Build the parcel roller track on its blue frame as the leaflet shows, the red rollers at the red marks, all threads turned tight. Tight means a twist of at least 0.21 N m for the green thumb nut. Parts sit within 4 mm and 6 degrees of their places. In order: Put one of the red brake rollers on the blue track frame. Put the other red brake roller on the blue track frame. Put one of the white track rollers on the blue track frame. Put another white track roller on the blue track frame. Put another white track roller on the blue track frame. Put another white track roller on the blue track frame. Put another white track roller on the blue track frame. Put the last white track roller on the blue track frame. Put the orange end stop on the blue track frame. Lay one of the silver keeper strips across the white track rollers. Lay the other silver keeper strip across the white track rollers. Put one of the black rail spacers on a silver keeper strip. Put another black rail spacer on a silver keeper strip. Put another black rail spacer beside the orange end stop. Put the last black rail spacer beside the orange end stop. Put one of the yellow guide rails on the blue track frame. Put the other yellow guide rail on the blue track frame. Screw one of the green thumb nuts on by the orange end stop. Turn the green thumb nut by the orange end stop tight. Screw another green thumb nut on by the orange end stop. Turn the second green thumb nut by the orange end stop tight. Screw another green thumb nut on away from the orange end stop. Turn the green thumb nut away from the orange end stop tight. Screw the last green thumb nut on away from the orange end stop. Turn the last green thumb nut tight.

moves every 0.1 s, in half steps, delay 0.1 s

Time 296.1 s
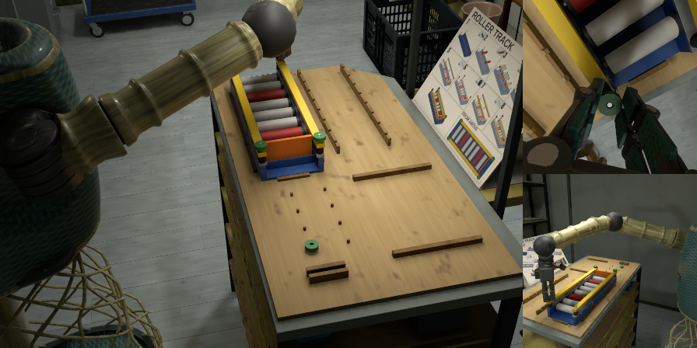C537 R501723689501600500419501559026e496651570

hold
hold
R502500499500534500500e499498503
R500500500500568500500
R500500500500590500500e493482503
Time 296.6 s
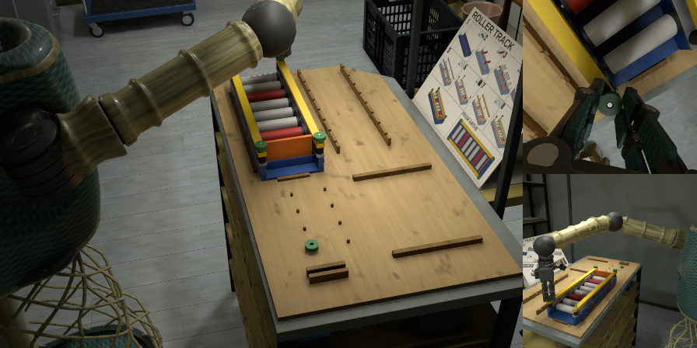C537 R501723689501600500430501572026e496650570

R500500500500602500500
R500500500500606500500e490478502
R500498500500606500500
R500498500500606500500e489478504
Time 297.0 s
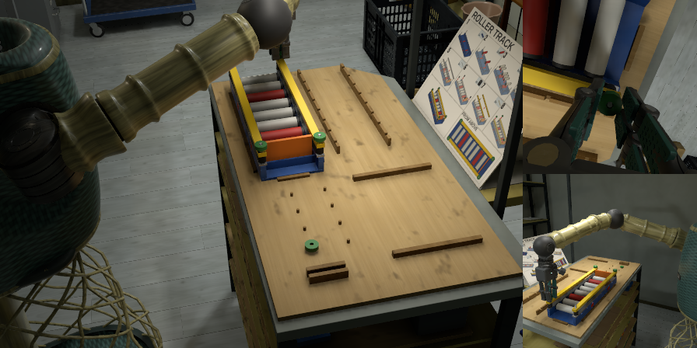C537 R501723689501600499498501600026e493645571

R500498500500606500500
R500498500500606500500e487478505
R499498498502606499500
R499498498500606500500e485474506
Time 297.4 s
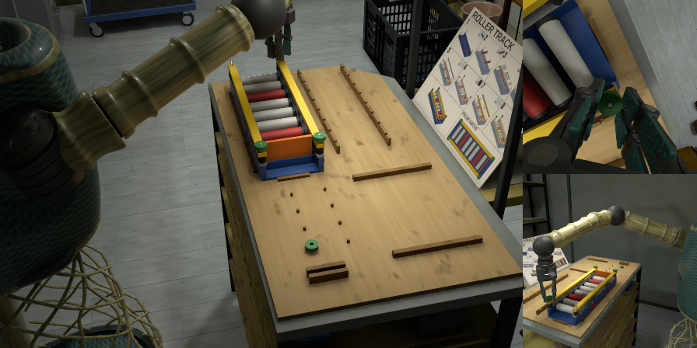C537 R501723689501600499570500571026e490640572

R499498498500606500500
R500498500499606498500e480474510
R500498500499606498500
R500498500500606500500
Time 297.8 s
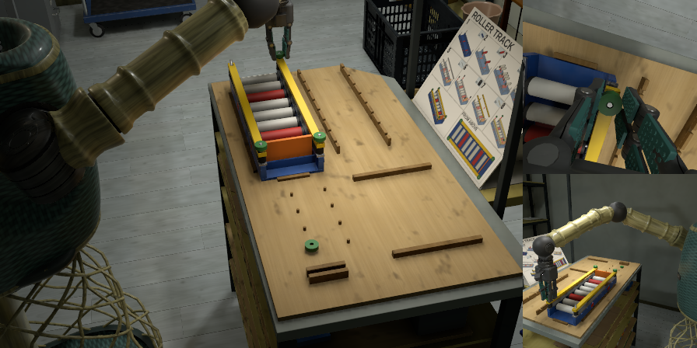C537 R501723689501600499600499500026e486634574

R499498498500606500500e476470511
R499500498499606498500
R500500500499608498500e473472513
R498500501499606498500
